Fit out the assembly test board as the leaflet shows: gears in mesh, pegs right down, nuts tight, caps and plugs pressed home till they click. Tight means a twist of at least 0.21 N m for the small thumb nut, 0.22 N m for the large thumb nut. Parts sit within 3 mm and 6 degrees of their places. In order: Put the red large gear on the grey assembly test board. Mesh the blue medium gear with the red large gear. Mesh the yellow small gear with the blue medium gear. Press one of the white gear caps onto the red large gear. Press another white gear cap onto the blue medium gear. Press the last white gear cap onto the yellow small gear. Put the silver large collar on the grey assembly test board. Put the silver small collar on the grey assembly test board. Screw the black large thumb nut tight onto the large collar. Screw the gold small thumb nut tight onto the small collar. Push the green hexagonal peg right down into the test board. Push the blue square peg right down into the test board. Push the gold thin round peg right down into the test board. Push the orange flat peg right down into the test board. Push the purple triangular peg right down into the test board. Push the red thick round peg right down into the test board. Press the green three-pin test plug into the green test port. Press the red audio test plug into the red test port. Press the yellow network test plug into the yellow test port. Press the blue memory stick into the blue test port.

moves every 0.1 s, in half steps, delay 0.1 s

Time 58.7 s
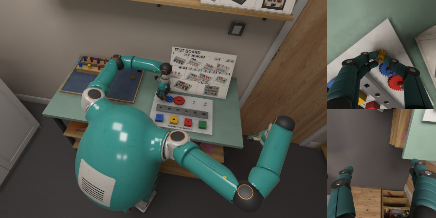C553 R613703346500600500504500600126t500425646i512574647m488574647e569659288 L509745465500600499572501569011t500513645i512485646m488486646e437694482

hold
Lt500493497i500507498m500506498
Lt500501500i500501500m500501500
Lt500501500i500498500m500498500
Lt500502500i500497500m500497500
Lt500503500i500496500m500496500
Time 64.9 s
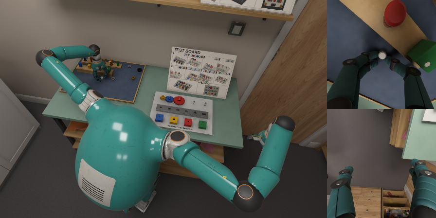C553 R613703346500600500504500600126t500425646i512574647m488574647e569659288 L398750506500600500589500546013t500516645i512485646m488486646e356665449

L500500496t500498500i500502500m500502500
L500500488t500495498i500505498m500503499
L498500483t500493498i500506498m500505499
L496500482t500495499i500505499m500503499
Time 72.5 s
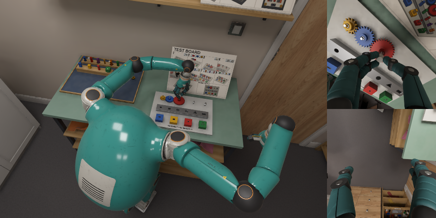C553 R613703346500600500504500600126t500425646i512574647m488574647e569659288 L536737460495600498588506546007t500511645i512487646m488488647e465687470

L499504502
L500502500
hold
hold
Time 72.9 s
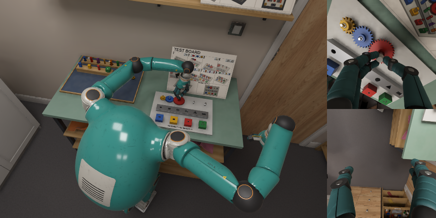C553 R613703346500600500504500600126t500425646i512574647m488574647e569659288 L536738460495600498588505546007t500511645i512487646m488488647e465687470

hold
L500504500
L500506500499500502500
L500508500
L500508500
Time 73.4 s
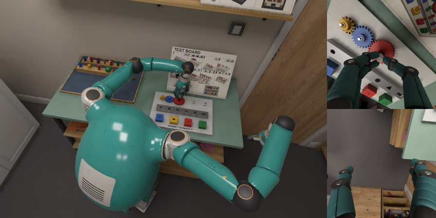C553 R613703346500600500504500600126t500425646i512574647m488574647e569659288 L536739460494600497588506546007t500511645i512487646m488488647e465688470

L500510500
L500510500
L500508500t500489495m500511495
hold
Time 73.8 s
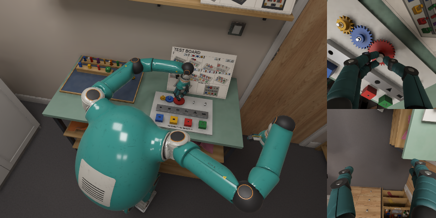C553 R613703346500600500504500600126t500425646i512574647m488574647e569659288 L536741460494600498588506546007t500511645i512487646m488488647e465689470

hold
hold
L500508500
L500516500
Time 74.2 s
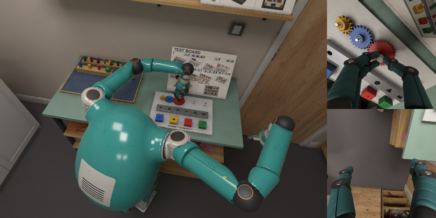C553 R613703346500600500504500600126t500425646i512574647m488574647e569659288 L536741460494600498588506546007t500512645i512487646m488488646e465689470

L500520500
L499524502
L499522502
L499520502t500488495m500508497
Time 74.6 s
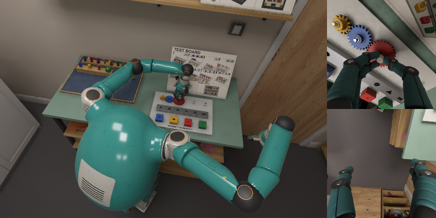C553 R613703346500600500504500600126t500425646i512574647m488574647e569659288 L536743460495600498588506546007t500512645i512487645m488489645e465690470

L499512502
L499504502
L499498502
L497492501
hold
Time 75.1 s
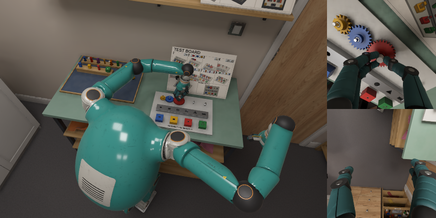C553 R613703346500600500504500600126t500425646i512574647m488574647e569659288 L536742460494600497588506546007t500512645i512487646m488488646e466690470

L500496500
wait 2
Lt500494497i500505498m500505498
Lt500501500i500501500m500501500
Lt500502500i500499500m500499500
Lt500502500i500497500m500497500
Lt500503500i500496500m500496500
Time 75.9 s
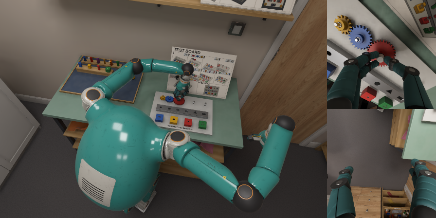C553 R613703346500600500504500600126t500425646i512574647m488574647e569659288 L536742460494600498588506546010t500514645i512486647m488487647e465690470

Lt500506500i500493500m500493500
Lt500506500i500495500
hold
hold
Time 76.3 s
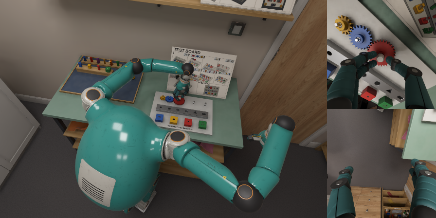C553 R613703346500600500504500600126t500425646i512574647m488574647e569659288 L536742460494600498588506546023t500520645i512480646m488481646e465689470

Lt500501500
L500490500
L500470500
L493444505
L480422512
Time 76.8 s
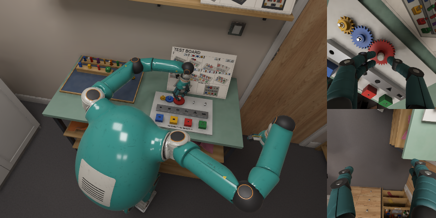C553 R613703346500600500504500600126t500425646i512574647m488574647e569659288 L536739460494600497588506546025t500521645i512479646m488480647e466688470

L458416523e457434520
L430424537501498498500e429436534
L408442548e406448540
L396464553500496500500e395466538
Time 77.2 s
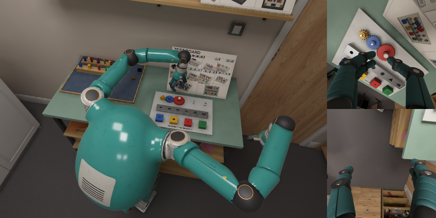C553 R613703346500600500504500600126t500425646i512574647m488574647e569659288 L527722465495600498588505547025t500522645i512479646m488480647e456676474

L391480554500496500500e386482534
L388492551500496500500
L386494550
L386500550500496500500
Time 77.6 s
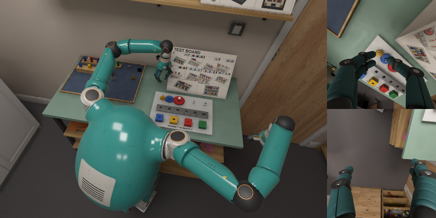C553 R613703346500600500504500600126t500425646i512574647m488574647e569659288 L503716476497600499587503549025t500522645i512479646m488480647e431671482

L386500547
L385500544500498500500
L386500542500496500500
L385500540e391494470
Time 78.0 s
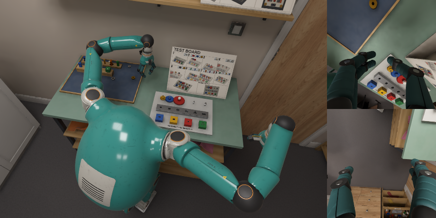C553 R613703346500600500504500600126t500425646i512574647m488574647e569659288 L477716487498600499586503551025t500522645i512479646m488480647e405672482

L383500539500496500500e394488460
L384500537
L383500534500498500500
L382500533500496500500
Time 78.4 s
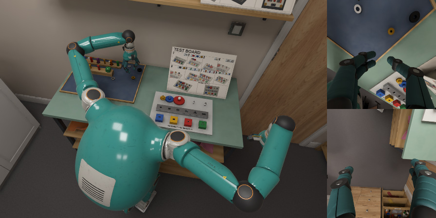C553 R613703346500600500504500600126t500425646i512574647m488574647e569659288 L451716495498600499584502554025t500522645i512479646m488480647e382670473

L380498532501496498500
L382500529501496498500
L378502527
L379506525502496501500
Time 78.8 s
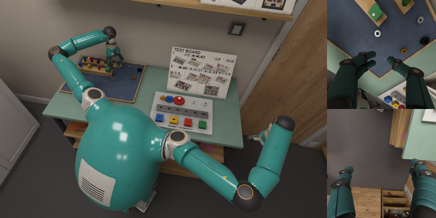C553 R613703346500600500504500600126t500425646i512574647m488574647e569659288 L424716502500600499583501556025t500522645i512479646m488480647e364668459

L385512524
L395518520500498500500
L417524514
L448530508
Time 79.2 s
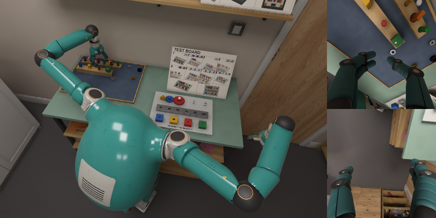C553 R613703346500600500504500600126t500425646i512574647m488574647e569659288 L399719507500600499582500558025t500522645i512479646m488480647e355664447

L473526504502500501500
hold
hold
hold
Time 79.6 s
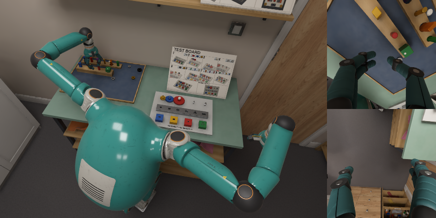C553 R613703346500600500504500600126t500425646i512574647m488574647e569659288 L391723508500600500582500558025t500522645i512479646m488480647e353663443

hold
B500500499
B499504489
B499510472
B498515458
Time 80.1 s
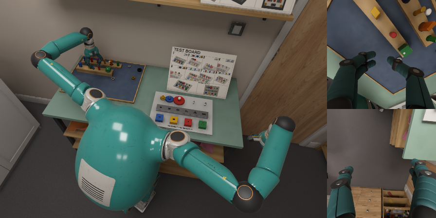C553 R613703344500600500505500600126t500425646i512574647m488574647e568659287 L393723508500600500582500557025t500522645i512479646m488480647e354663445

B498516455
B498513465
B499506483
hold
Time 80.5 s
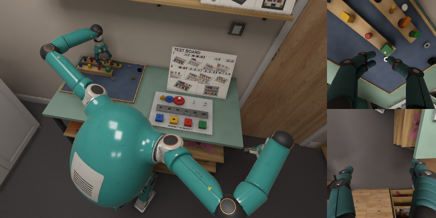C553 R604703328501600500517500599126t500425646i512574647m488574647e552659277 L405723518500600500589500546025t500522645i512479646m488480647e360663460

hold
hold
hold
hold
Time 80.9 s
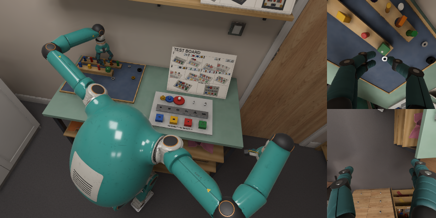C553 R604703327500600500518500598126t500425646i512574647m488574647e552659276 L407723518500600500589500546025t500522645i512479646m488480647e360663460

hold
L500500500
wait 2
L489486508
L473472517
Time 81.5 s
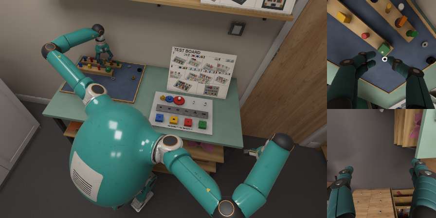C553 R604703327500600500518500598126t500425646i512574647m488574647e552659276 L406723518500600500589500546025t500522645i512479646m488480647e360663460

L445470534
L419478552
L401488565
L395498568
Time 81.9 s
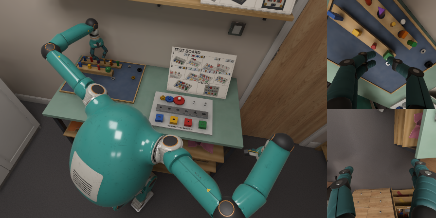C553 R604703327500600500518500598126t500425646i512574647m488574647e552659276 L392717527500600500589500546025t500522645i512479646m488480647e361663461

L393506567502500501500
L399512564
L420524550
L444530536
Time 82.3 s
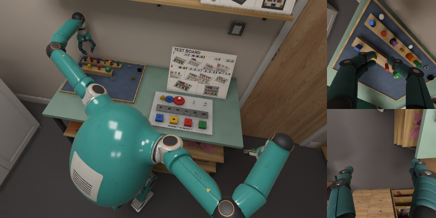C553 R604703327500600500518500598126t500425646i512574647m488574647e552659276 L372718540501600500589500546025t500522645i512479646m488480647e364666466

L471526520
L488518509
L496512503502500501500
hold
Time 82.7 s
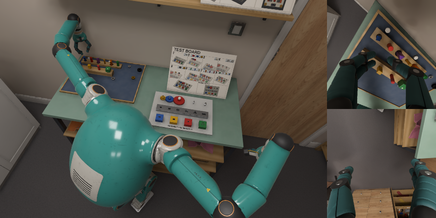C553 R604703328500600500518500598126t500425646i512574647m488574647e552659276 L364724545500600500589500546025t500522645i512479646m488480647e367670470

hold
hold
hold
L509484496500492500500
L521470491500480500500
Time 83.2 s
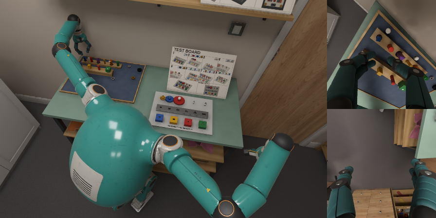C553 R604703327500600500518500598126t500425646i512574647m488574647e552659276 L364724545500600500589500546025t500522645i512479646m488480647e367670470

L535470485500462500500
L545478481500448500500
L545484479500440500500
L545488479498440499500
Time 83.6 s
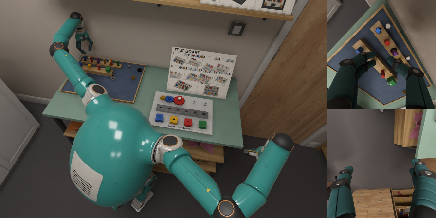C553 R604703327500600500518500598126t500425646i512574647m488574647e552659276 L371719542500600501573500568025t500522645i512479646m488480647e365667467

L548492478498438499500
L548496478500438500500
L546496477500438500500
L548496478499438497500
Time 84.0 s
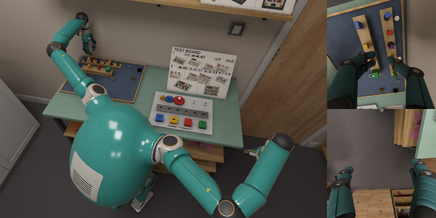C553 R604703327500600500518500598126t500425646i512574647m488574647e552659276 L381717537499600501535500594025t500522645i512479646m488480647e363665465

L547498480499438497500
L547498480500438500500
L545500479500440500500
L548500478498440499500
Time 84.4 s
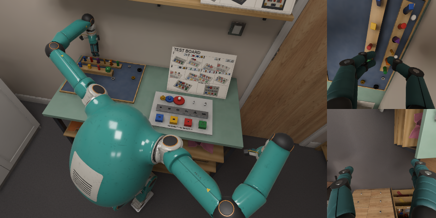C553 R604703328500600500518500598126t500425646i512574647m488574647e552659276 L392716533500600501488499599025t500522645i512479646m488480647e363664464

L548500478498438499500
L547502480498438499500
L545502479500440500500
L548502478500440500500
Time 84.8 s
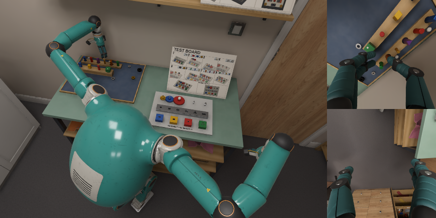C553 R604703327500600500518500598126t500425646i512574647m488574647e552659276 L402716528500600500445500584025t500522645i512479646m488480647e364664465

L548504478498438499500
L545504479498438499500
L545506479500438500500
L548508478500440500500
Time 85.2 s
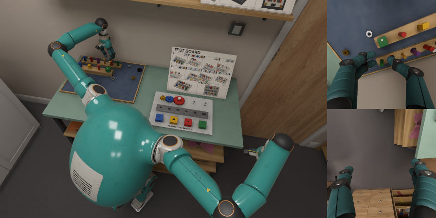C553 R604703328500600500518500598126t500425646i512574647m488574647e552659276 L414717523500600500411500545025t500522645i512479646m488480647e366666467

L551512478498440499500
L548518478498444499500
L539526483500460500500
L527528488500480500500
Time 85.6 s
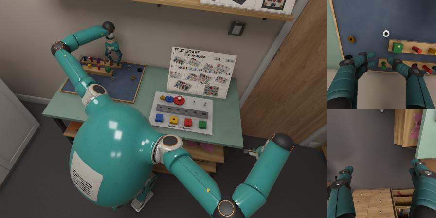C553 R604703327500600500518500598126t500425646i512574647m488574647e552659276 L425720518500600500400500504025t500522645i512479646m488480647e368668471

L515518492
hold
hold
hold
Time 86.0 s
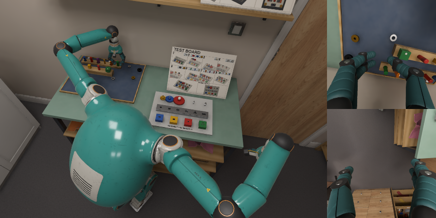C553 R604703327500600500518500598126t500425646i512574647m488574647e552659276 L428723517500600500400500498025t500522645i512479646m488480647e369669471

B499502500
B496507500
B493515500
B490523501
B487528501
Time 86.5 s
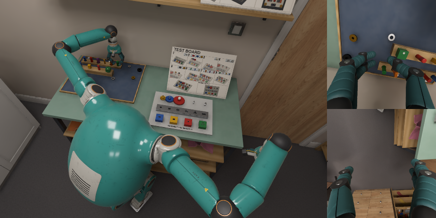C553 R601703328500600500518500598126t500425646i512574647m488574647e548659277 L425723518500600500400500498025t500522645i512479646m488480647e365669472

B485530500
B485531500
B487528501
B489523501
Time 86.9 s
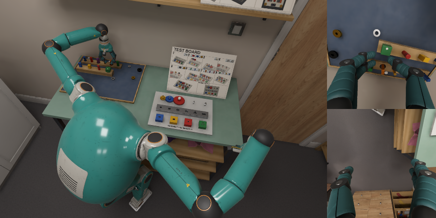C553 R586703331500600500518500598126t500425646i512574647m488574647e534659280 L410723521500600500400500498025t500522645i512479646m488480647e351669475

B492517500
B496510500
L503500499
hold
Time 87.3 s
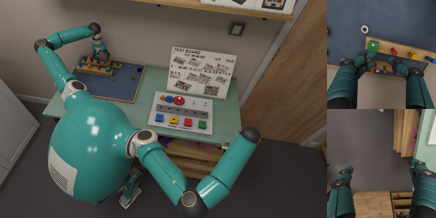C553 R577703334501600500517500598126t500425646i512574647m488574647e526659282 L400723523500600500400500498025t500522645i512479646m488480647e342669477

hold
hold
hold
hold
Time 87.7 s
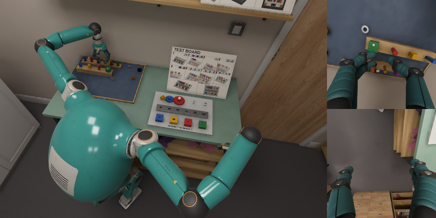C553 R578703334500600500517500598126t500425646i512574647m488574647e526659282 L401724523500600500400500498025t500522645i512479646m488480647e342669477

hold
L502500522
L504502548500498500500
L506508576500496500500
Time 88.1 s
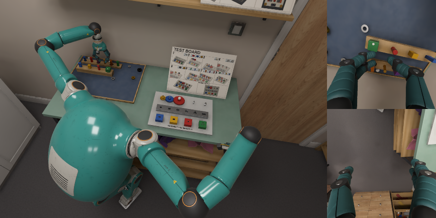C553 R578703333500600500517500598126t500425646i512574647m488574647e526659282 L401723524500600500400500498025t500522645i512479646m488480647e343670478

L507516600502494501500
L508536607502494501500
L507552600502494501500
L505560571504494502500
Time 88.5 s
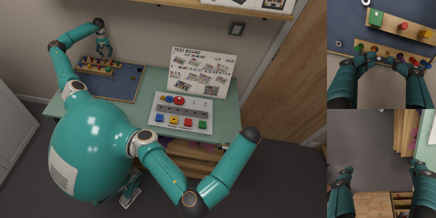C553 R578703334500600500517500598126t500425646i512574647m488574647e526659282 L402728544500600500400500494025t500522645i512479646m488480647e355679488

L501558539
L499544518
L501526507
L500512500
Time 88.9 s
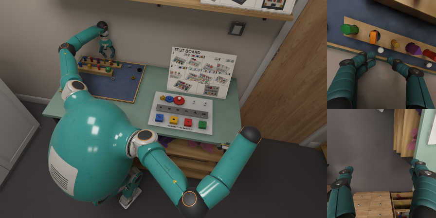C553 R578703334500600500517500598126t500425646i512574647m488574647e526659282 L403739555499600500400499491025t500522645i512479646m488480647e363686492

L500504500
hold
L500500500
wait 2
L501512498
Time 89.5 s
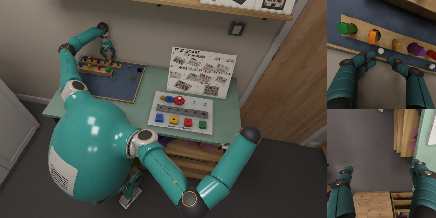C553 R578703334500600500517500598126t500425646i512574647m488574647e526659282 L403741555499600501400499492025t500522645i512479646m488480647e362686492

L504524497501498498500
L503530499
L500526500
L500520500
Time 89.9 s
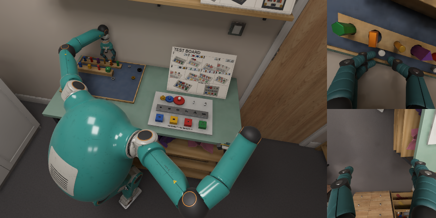C553 R578703334500600500517500598126t500425646i512574647m488574647e526659282 L403745555500600501400500491025t500522645i512479646m488480647e362688492

L500512500
L500506500
hold
L500502500
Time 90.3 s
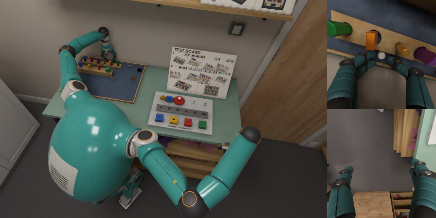C553 R578703334500600500517500598126t500425646i512574647m488574647e526659282 L403748555500600501400500491025t500522645i512479646m488480646e362689492

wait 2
Lt500496500i500504500m500503500
Li500505500m500504500
Lt500495500
Lt500496500i500504500m500505500
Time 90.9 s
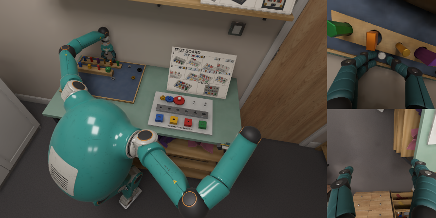C553 R578703334500600500517500598126t500425646i512574647m488574647e526659282 L404748555500600502400500491019t500518645i512483647m488481646e362689492

Lt500499500i500501500m500501500
Lt500496499i500504499m500504499
Lt500492497i500507498m500508498
L500502504t500490496i500508497m500509497
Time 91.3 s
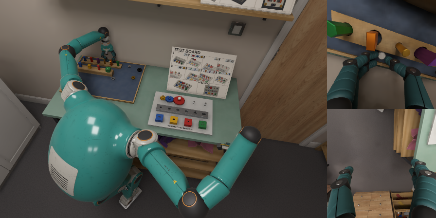C553 R578703334500600500517500598126t500425646i512574647m488574647e526659282 L403748555500600502400500491013t500515645i512486646m488484646e362689492

L501500507t500497499i500504499m500503499
Li500505499
L502502501
L502502501
